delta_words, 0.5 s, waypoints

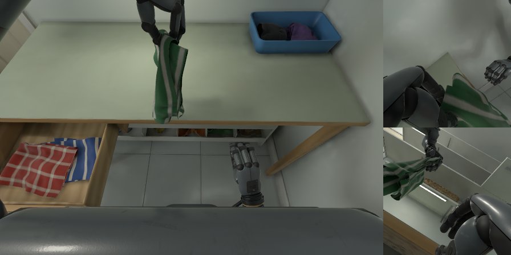R 136 525 214, -18 22 96, -4 -97 22, 21, tips 17 28 124, 25 66 125, 6 66 124, -14 65 121. L -52 238 348, 4 100 0, -100 4 -1, 0, tips 16 -34 124, 24 -51 125, 6 -51 126, -13 -48 121. Base. Head 0 60. Camera 1310, 0 87 50, 100 0 0

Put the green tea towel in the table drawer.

R right 4 down 2 tipaway 0t500499500i500500500m500500500r500500500 L left 4 up 6 near 1 tipaway 0 close 1t504467485i498518491m500512493r500500500 B501500500
